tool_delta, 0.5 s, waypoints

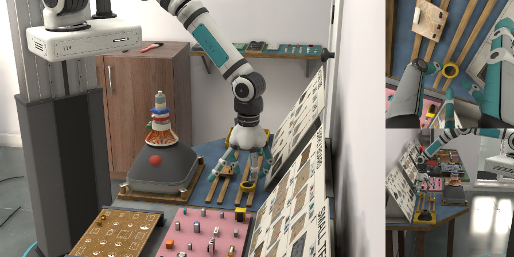R 138 650 1303, 0 100 0, 73 0 -68, 54, tips 0 -35 147, 111 -36 131, 20 29 146, -21 29 147, -113 -36 129. Base. Camera 710, -1 37 93, 100 2 0

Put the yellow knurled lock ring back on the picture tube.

R500500531500500500501t500502500i502499498m500500500r500500500l499500500 B500500500
